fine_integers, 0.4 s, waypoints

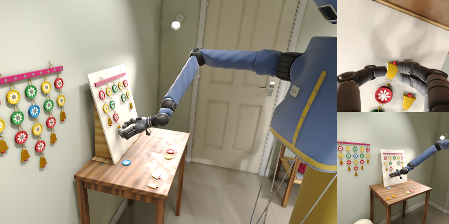R 927 -386 156, 88 -28 -39, 20 95 -24, 23, tips 0 -25 159, 15 19 160, -15 24 161. Base. Camera 770 806 720, -9 -93 -35, -100 7 6
92689,-38569,15590,501,19906,-3739,2342,0,-2478,15919,1517,1858,15997,-1517,2370,16070,0,0,0

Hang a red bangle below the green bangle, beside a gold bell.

78900,-37832,14715,1787,24169,-1691,4753,0,-3585,15920,1517,3421,16001,-1517,3480,15973,2,5,1
